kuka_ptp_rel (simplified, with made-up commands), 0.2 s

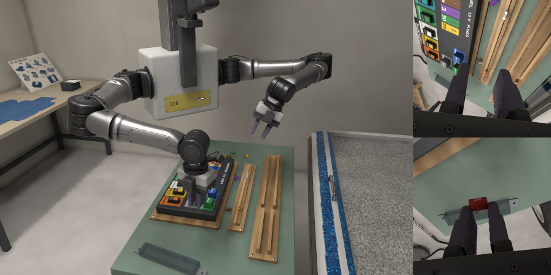R joints 96 35 -105 89 -85 79 -71, 582 -185 153, 0 0 -100, 83 56 0, 18. L joints 99 52 -98 123 -69 67 -149, 408 143 222, -14 -40 -91, 57 72 -40, 33. Torso joints 362. Base. Camera 1249 -462 705, -81 38 -44, 43 90 -2

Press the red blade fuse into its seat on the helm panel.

R: PTP_REL {A1 0.05, A2 0.01, A3 0.01, A4 -0.21, A5 0.01, A6 0.07, A7 -0.22}
R: GRIP(0.0)
L: PTP_REL {A1 -0.01, A2 -0.19, A3 0.03, A4 -0.19, A5 0.01, A6 -0.05, A7 -0.02}
SET_base({forward -32.0, left -39.3, turn_left 5.22})
